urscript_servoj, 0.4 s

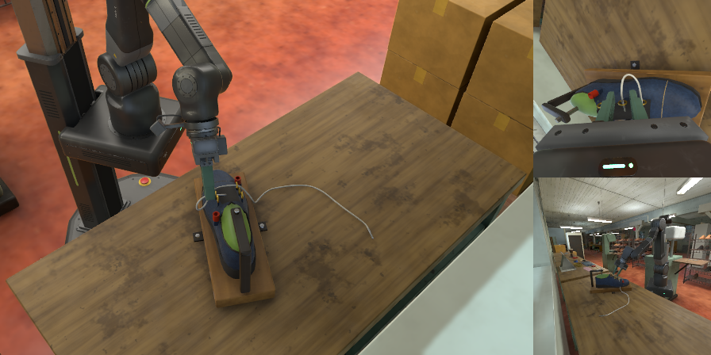R joints 32 20 103 -30 32 143, 419 -357 115, 24 -46 -85, -39 76 -52, 25. Torso joints 378. Camera 699 -1028 946, -16 66 -74, 96 27 3
servoj([0.5514, 0.3515, 1.8063, -0.5295, 0.5603, 2.5020])
rq_move(197)
set_torso([0.378])

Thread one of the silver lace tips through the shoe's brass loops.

servoj([0.5139, 0.3673, 1.7915, -0.5514, 0.5756, 2.5526])
